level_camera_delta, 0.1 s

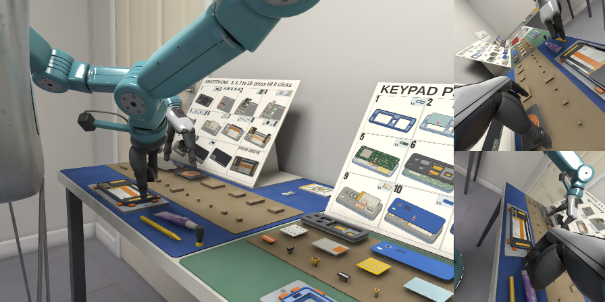R -147 211 649, 0 100 0, -6 0 100, 0, tips 21 44 80, 17 47 124, 6 44 74. L -114 202 908, 0 100 0, -74 0 67, 64, tips 15 7 125, 15 -101 125, 6 -44 74. Base. Camera 252, 1 19 98, 100 -4 0

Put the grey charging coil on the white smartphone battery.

R500500500500500500500t500500500i500500500m500500500 L525501525500511500501t500500500i500500500m500500500 B500500500
